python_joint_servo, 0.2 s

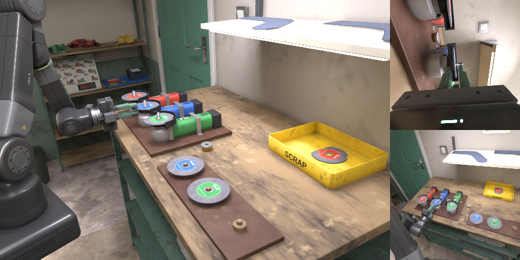R joints -33 38 122 53 -78 74, 506 32 95, 95 -32 0, 0 0 100, 16. Torso joints 360. Base. Camera -54 -884 474, 62 67 -42, 71 -70 -7
arm.servo_j([-0.568, 0.666, 2.131, 0.921, -1.355, 1.295])
arm.gripper.move(0.016)
torso.move(0.360)
base.move(0.000, 0.000, 0.000)

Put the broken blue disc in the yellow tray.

arm.servo_j([-0.570, 0.671, 2.131, 0.921, -1.367, 1.302])
arm.gripper.move(0.000)
